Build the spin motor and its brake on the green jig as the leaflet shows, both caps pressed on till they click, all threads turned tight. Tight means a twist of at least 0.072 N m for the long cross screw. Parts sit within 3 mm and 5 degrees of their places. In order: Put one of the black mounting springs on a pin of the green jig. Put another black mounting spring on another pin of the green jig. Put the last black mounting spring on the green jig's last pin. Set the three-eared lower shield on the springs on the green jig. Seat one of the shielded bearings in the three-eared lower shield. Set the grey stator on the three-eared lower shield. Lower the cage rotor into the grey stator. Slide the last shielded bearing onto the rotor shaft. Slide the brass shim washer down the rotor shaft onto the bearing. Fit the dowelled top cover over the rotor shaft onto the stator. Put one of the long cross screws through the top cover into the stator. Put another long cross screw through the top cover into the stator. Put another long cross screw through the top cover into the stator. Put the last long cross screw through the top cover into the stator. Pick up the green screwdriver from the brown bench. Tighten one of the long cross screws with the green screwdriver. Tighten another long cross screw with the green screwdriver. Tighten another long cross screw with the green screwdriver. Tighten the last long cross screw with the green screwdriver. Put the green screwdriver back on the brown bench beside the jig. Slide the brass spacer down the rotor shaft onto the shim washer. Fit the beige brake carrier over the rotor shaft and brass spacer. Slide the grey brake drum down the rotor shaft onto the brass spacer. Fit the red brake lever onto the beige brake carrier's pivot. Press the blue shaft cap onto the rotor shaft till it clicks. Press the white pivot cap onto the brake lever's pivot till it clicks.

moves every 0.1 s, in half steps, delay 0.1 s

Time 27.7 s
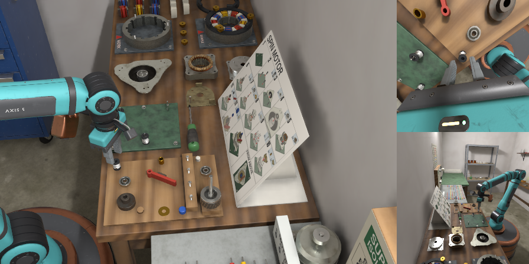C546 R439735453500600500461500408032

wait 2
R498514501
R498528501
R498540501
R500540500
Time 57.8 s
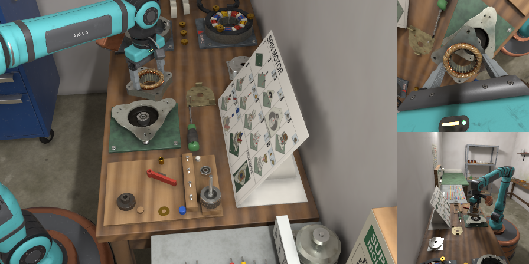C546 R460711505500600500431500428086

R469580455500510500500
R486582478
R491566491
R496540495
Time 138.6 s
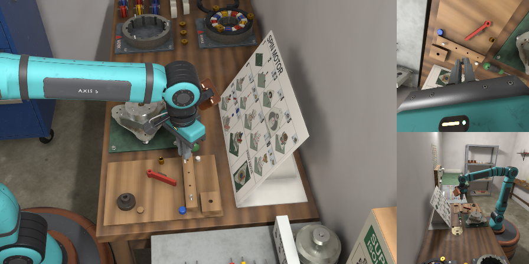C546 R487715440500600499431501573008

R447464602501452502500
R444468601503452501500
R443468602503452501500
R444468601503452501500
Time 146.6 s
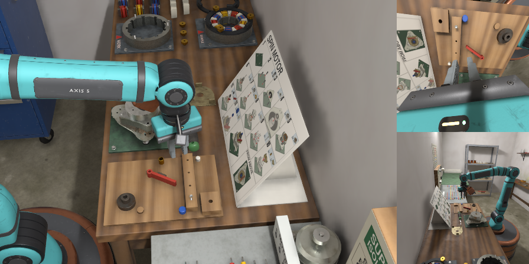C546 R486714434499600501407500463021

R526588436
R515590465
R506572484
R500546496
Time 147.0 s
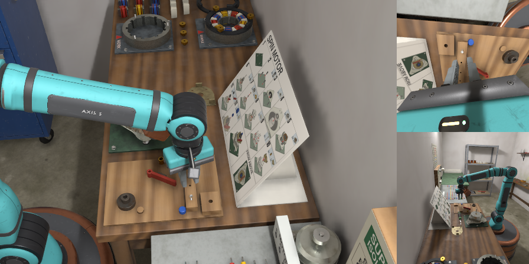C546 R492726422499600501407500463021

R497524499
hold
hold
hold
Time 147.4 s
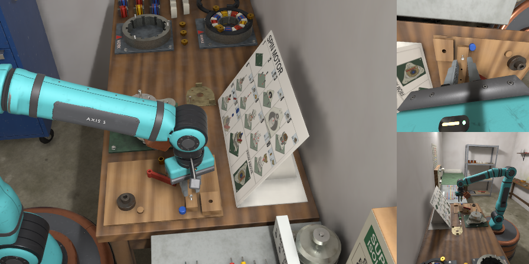C546 R492733421500600500407500463021

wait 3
R498498501
hold
hold
R499508503
R499520503
R499530503
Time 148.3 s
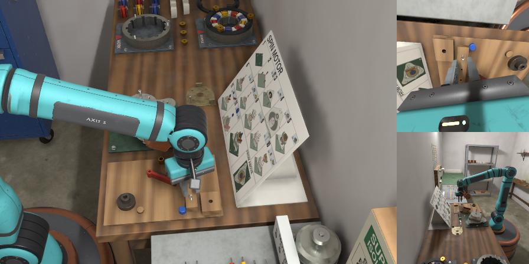C546 R492734421500600500407500463021

R498530501
R496522500
hold
hold
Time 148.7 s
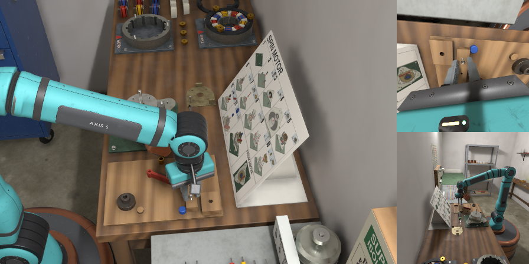C546 R492739422500600500407500463021

R498498501
R498498501500500500479
hold
hold
hold
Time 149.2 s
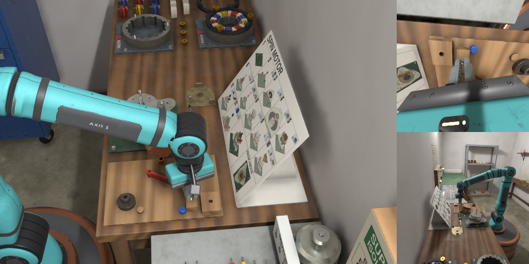C546 R492739422500600500407500463008

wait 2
R500478500
R498452501
R497414503
R491388510
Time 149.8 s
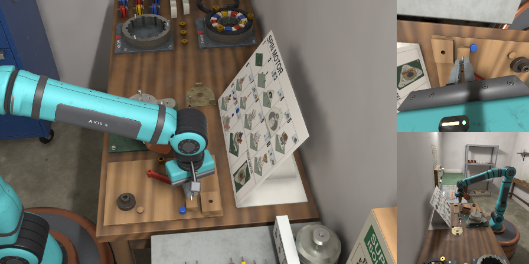C546 R492734422500600500407500463008

R480388538
R463404569
R446436601
R437460618
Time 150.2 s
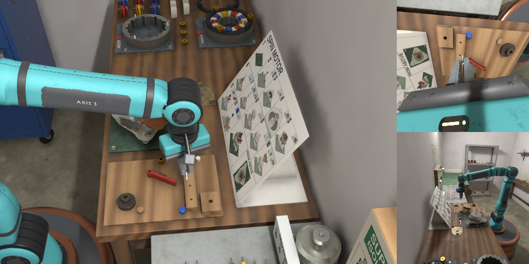C546 R488717429500600500407500463008

R434480628
R433486629
R433488630
R433488629
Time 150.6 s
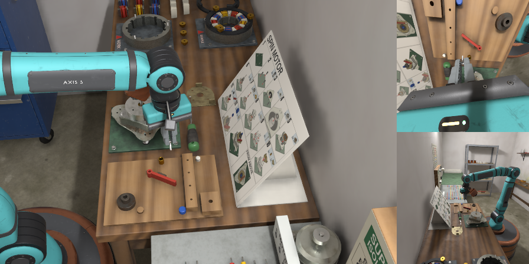C546 R477713450500600499407500463008

R433490629
R433494629
R437514620
R444534606
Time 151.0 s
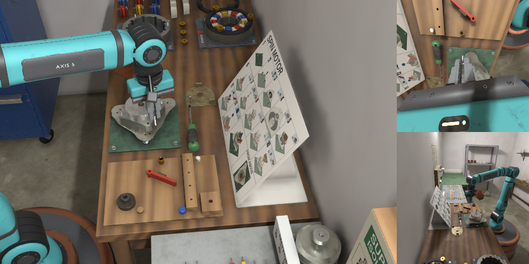C546 R466712471500600499407500463008

R462552572
R480556538
R490544513
R496526502
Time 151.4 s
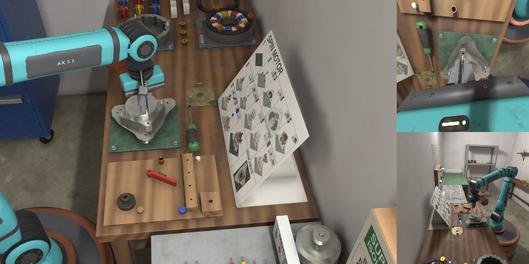C546 R460720483500600500407500463008

R497510499
R499504498
hold
hold
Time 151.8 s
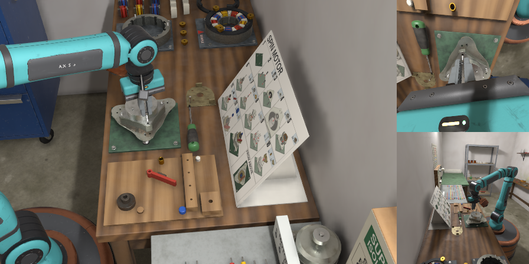C546 R460722483500600500407500463008

R498500501
hold
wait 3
R499502498
R498508496
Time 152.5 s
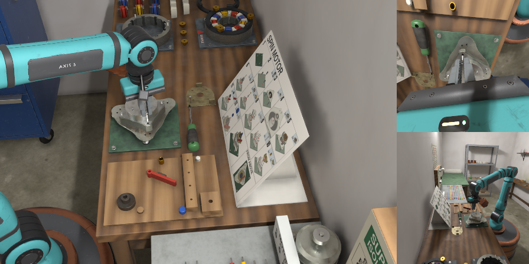C546 R460723483500600500407500463008

R498512496
R497512499
R497512499
R498512501
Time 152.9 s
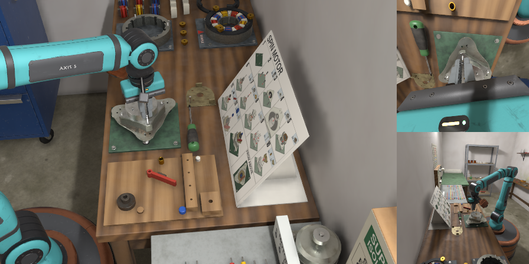C546 R460724483500600500407500463008

R499512498
R499512498
R499512498
R497512499
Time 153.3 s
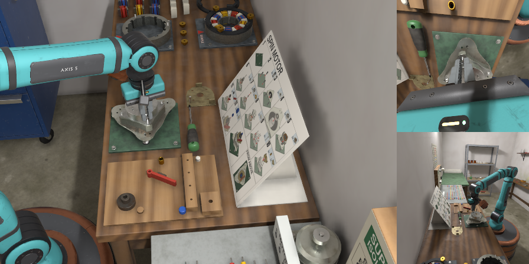C546 R460727483500600500407500463008

R497512499
R497512499
R499512498
R500510500
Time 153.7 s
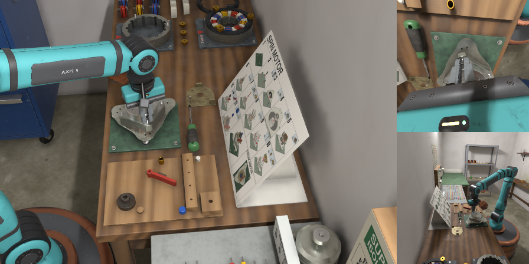C546 R460729483500600500407500463008

R500510500
hold
hold
R497498499
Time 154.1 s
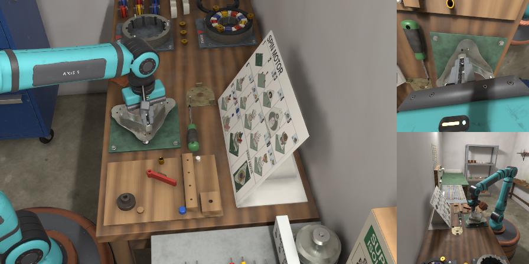C546 R460731483500600500407500463008

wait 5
R498498501500500500510
hold
hold
hold
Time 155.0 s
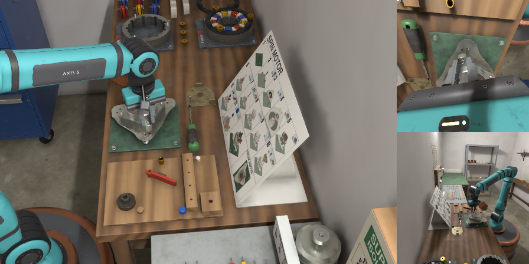C546 R460731483500600500407500463018

hold
hold
hold
hold
R498498496
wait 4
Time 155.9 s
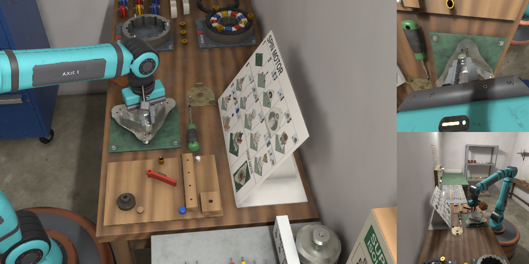C546 R460731483500600500407500463018

R499480498
R505462496502502499506
R527452486512508501500
R553460476524514505507
R574486465534520507500
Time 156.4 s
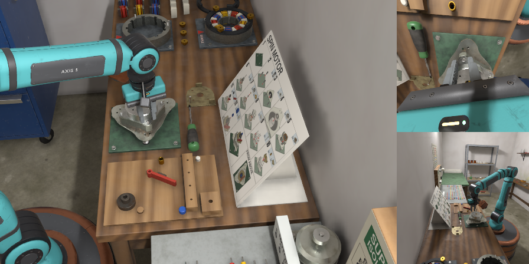C546 R461726482500600502407500464024

R586512462539522509506
R589530458539524509500
R591538459539524509507
R589538458538524507500
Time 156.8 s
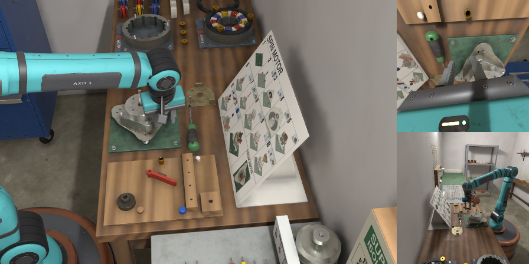C546 R475727477495597523403501476037

R585536460537522505500
R570530466532518503500
R552522475523514503500
R527516488
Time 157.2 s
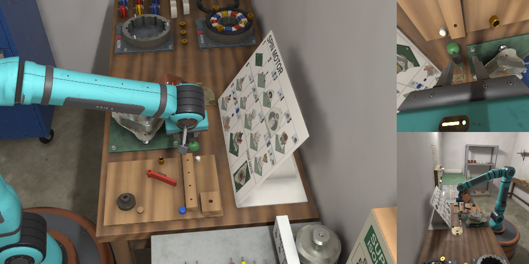C546 R490733470495589545401500489044

R511512500504504500503
hold
hold
R498500501
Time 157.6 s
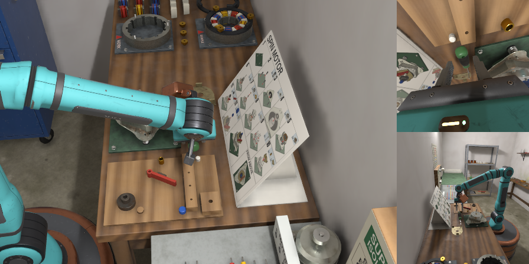C546 R493736469496587550400500492047

hold
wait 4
R499510507
R498522516
R498538525
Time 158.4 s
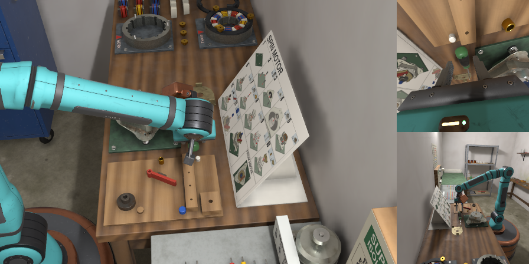C546 R493737469496587549400500492047

R497544528
R496544526
R495536522
R498522514
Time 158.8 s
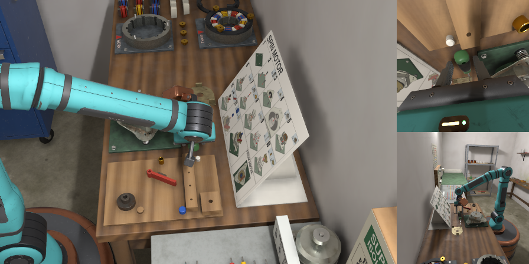C546 R493744474496587549400500492047

hold
hold
hold
R498498501502500499495
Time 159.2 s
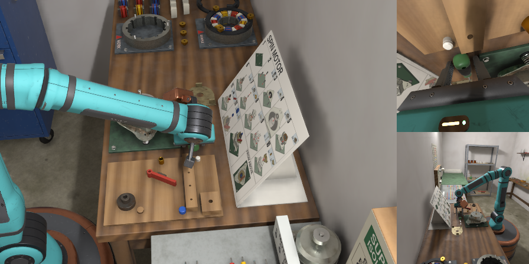C546 R493747475496587549400500492047

hold
R497498499500500500495
R497498499
R497498499500500500495
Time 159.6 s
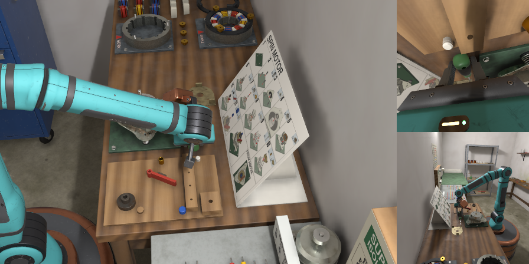C546 R493747476496587550400500492036

hold
R498498501500500500495
hold
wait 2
R497482499
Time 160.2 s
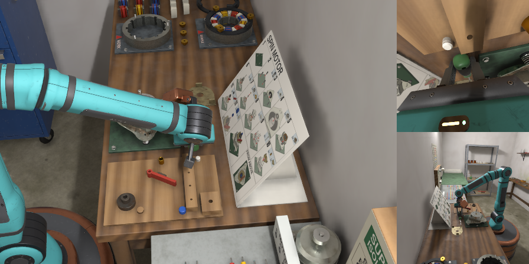C546 R493747476496587550400500492033

R497462499
R497428499
R498402495
R491394471491500500500
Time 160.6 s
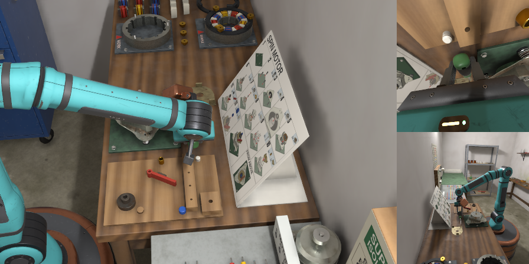C546 R493742475496587550400500492033

R483402442480498500500
R472428412469500499500
R466454390462500497500
R463474378457500497500
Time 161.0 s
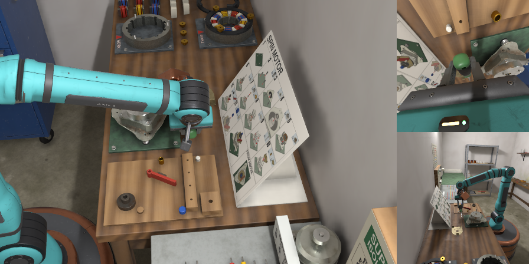C546 R491726468496591542400500492033

R463484372455500498500
R463488372455500498500
R463488378457500497500
R471488401463500497500
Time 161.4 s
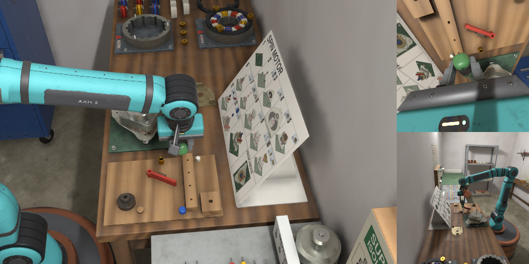C546 R485722447498598518400500492033

R477492429473500499500
R487506462484500498500
R492520486
R496528502
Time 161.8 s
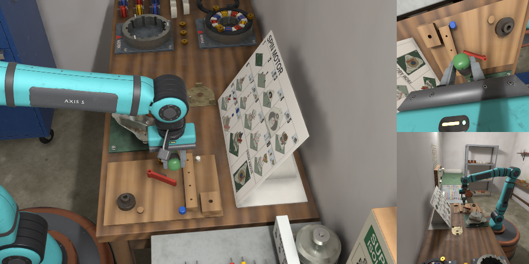C546 R481721433500600501400500492033

R496528506
R498518505
hold
hold
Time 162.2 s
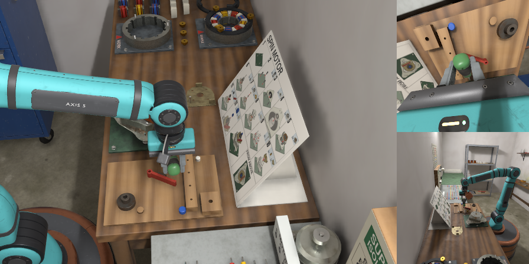C546 R481726433500600500400500492033

R498498501
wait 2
R497500508
R496498519
R494478536
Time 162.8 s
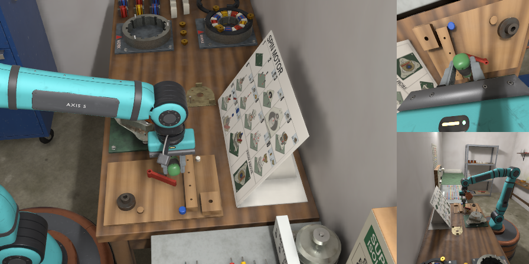C546 R481727434500600500400500492033

R493454549
R493440573
R492434589
R491438603
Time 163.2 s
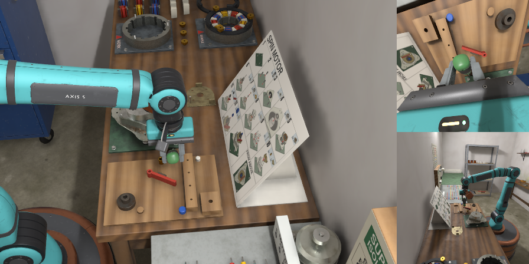C546 R480720440501600499400501492033

R490446610
R488460615
R489472612503500501505
R491484594
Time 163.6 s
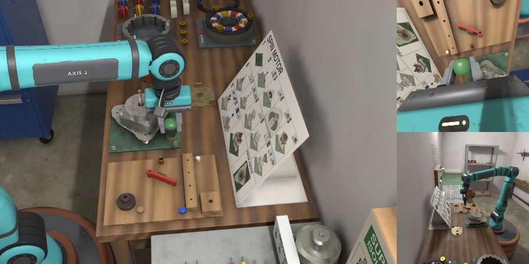C546 R479710458501600499400501492032

R493492569
R496496539
R497498517503500501500
hold
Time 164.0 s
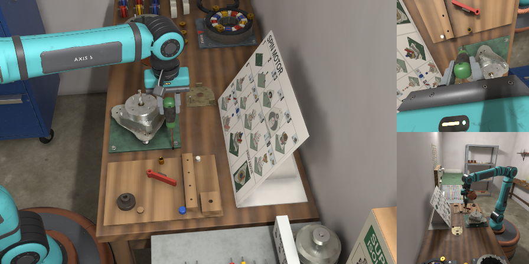C546 R478708471500600499400500492032

hold
R498498501503500501490
hold
hold
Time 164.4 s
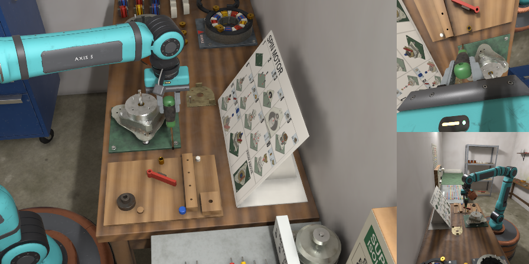C546 R478708472500600500400500492031

hold
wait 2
R496480500502484499500
R496458500502468499500
R496422500502458499500
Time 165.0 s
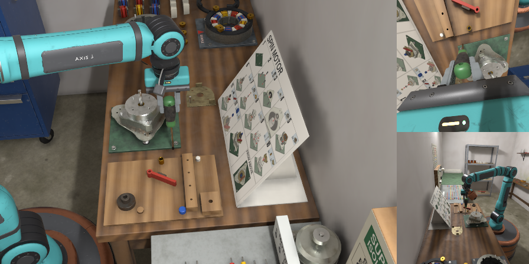C546 R478708472500600500400500490031

R495398502500454500500
R479392512500454500500
R459404525498454501500
R429438543500454500500
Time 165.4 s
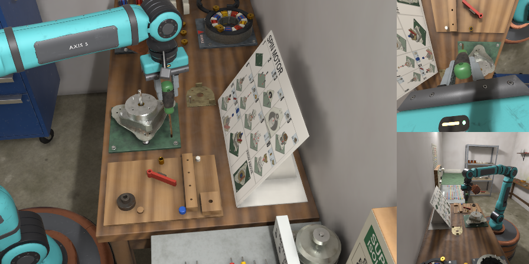C546 R477694472500600500406501465031

R413474556500452500500
R416498553500452500500
R435506540501454502500
R462506523501454502500
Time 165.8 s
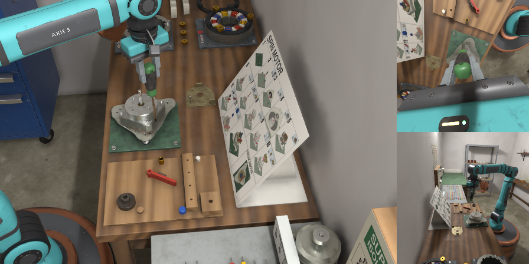C546 R464687480501600500420501440031

R483508510501450502500
R495506502500430500500
R497502497500410500500
R497498497500394500500
